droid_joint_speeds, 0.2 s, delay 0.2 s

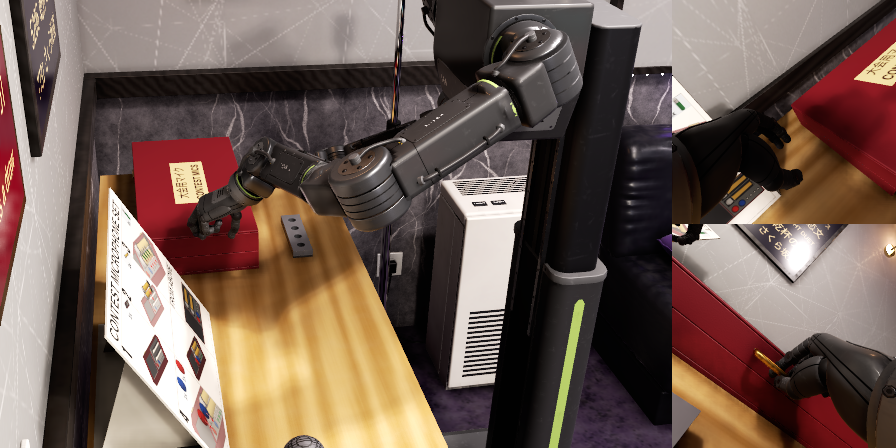R joints -23 22 9 86 -7 24 30, 436 -372 56, 77 3 -64, 64 2 77, 0, tips 13 37 103, 24 43 106, 3 38 102, -8 36 47, -18 35 43. L joints 64 20 -94 91 28 -53 84, 532 -53 132, -1 -24 -97, -98 19 -4, 37, tips 12 -14 104, 20 -64 105, 5 -64 105, -8 -34 55, -18 -33 50. Torso joints 845. Base. Camera 621 1373 911, -19 -86 -47, -98 19 3

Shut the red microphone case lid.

[-0.02, 0.03, 0.01, 0.01, 0.01, -0.01, 0.02, 1.00, -0.003, -0.015, 0.002, -0.001, 0.011, 0.000, -0.002, 0.013, 0.003, 0.000, 0.000, 0.000, 0.000, 0.000, 0.000, -0.10, 0.28, -0.04, 0.55, -0.42, -0.39, 0.19, 0.48, -0.001, 0.008, 0.000, 0.000, 0.000, 0.000, 0.000, -0.005, 0.000, 0.000, 0.000, 0.000, 0.000, 0.000, 0.000, 0.000, 0.000, 0.000, 0.00]
